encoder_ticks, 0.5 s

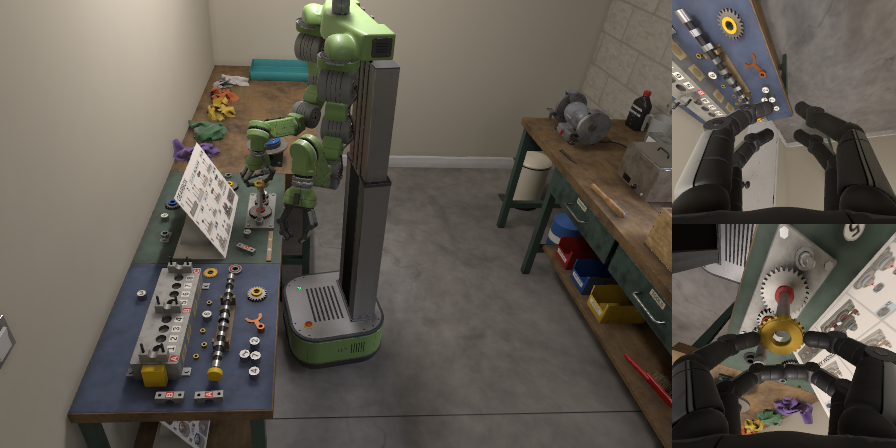R joints -45 -30 66 68 109 146 143, 339 -9 968, 4 -24 -97, 94 34 -4, 42, tips 18 -31 133, 18 27 129, -18 7 125, -18 -7 124. L joints 62 -11 48 101 113 156 23, 282 570 1122, 18 33 -93, -88 47 0, 23, tips 19 19 147, 18 -20 146, -18 -20 147, -18 20 147. Torso joints 846. Base. Camera 483 1741 2023, -22 -78 -58, -97 23 5
1536,1706,2802,2822,3290,3707,3670,42,18,-31,133,18,27,129,-18,7,125,-18,-7,124,2750,1922,2589,3202,3333,3827,2308,23,19,19,147,18,-20,146,-18,-20,147,-18,20,147,846,0,0,2048

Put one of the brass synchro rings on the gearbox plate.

1544,1753,2690,2847,3366,3627,3734,27,19,-19,127,19,11,122,-18,7,124,-18,-6,124,2750,1922,2589,3202,3332,3827,2308,23,19,19,146,18,-19,146,-18,-20,147,-18,21,147,846,0,0,2048
